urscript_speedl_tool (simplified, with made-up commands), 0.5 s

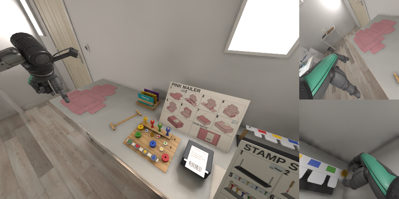R 772 426 220, 0 100 2, 68 -1 74, 28, tips 15 17 126, 16 78 127, 6 43 82, -10 40 66, -21 39 59. L -388 241 367, 0 100 1, 84 1 -55, 96, tips 15 12 123, 24 -106 124, 6 -107 125, -10 -40 66, -21 -39 59. Base. Head 9 31. Camera 568, -1 58 81, 100 1 0

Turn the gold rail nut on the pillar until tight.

right: speedl(in_tool([0.000, 0.000, 0.000, 0.00, 0.00, 0.00]), a=5)
right: rq_move(0)
right: set_thumb([0.000, -0.039, -0.004])
right: set_index([0.015, 0.038, -0.006])
right: set_middle([0.001, 0.120, 0.061])
right: set_ring([0.000, 0.000, 0.000])
right: set_little([0.000, 0.000, 0.000])
left: speedl(in_tool([0.000, 0.000, 0.000, 0.00, 0.00, 0.00]), a=5)
left: rq_move(0)
left: set_thumb([0.000, 0.000, 0.000])
left: set_index([0.000, 0.000, 0.000])
left: set_middle([0.000, 0.000, 0.000])
left: set_ring([0.000, 0.000, 0.000])
left: set_little([0.000, 0.000, 0.000])
set_base([0.000, 0.000, 0.000])
set_head([0.00, 0.00])
